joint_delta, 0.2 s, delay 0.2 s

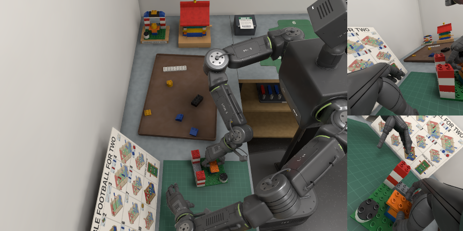R joints 87 -2 -113 101 46 -80 116, 436 113 46, 1 3 -100, 100 0 1, 17, tips 16 19 91, 16 58 92, 6 38 52, -9 36 47, -18 35 42. L joints 89 36 -139 47 -162 -69 -85, 576 229 66, -28 -51 -81, -56 78 -30, 81, tips 13 10 103, 18 -89 104, 3 -90 105, -11 -90 102, -24 -88 86. Torso joints 680. Base. Camera 626 634 1093, -5 -61 -79, -99 14 -5

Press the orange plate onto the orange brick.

R492498495495493503501485t501517493i501483491m500500500r500499501l500500500 L500499500499500500501500t500500500i500500500 B500500500
